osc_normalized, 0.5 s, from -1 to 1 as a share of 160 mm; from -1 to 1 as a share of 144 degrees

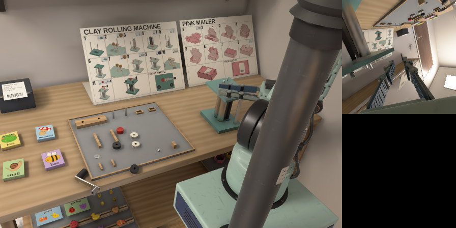R 405 -192 190, 65 75 -7, -76 66 1, 26. Base. Camera -280 430 698, 70 -43 -57, -47 -88 9

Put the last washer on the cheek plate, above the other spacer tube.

[0.048, 0.717, -0.125, -0.025, 0.017, 0.043, 0.62, 0.000, 0.000, 0.000]
